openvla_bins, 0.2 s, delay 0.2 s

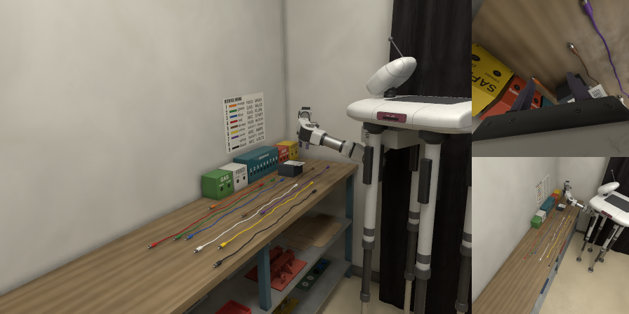R 443 -69 2189, -2 98 21, 43 20 -88, 63. Base. Camera 668, -7 -96 -26

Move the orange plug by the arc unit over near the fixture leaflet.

118 131 128 136 107 111 146 128 128 128
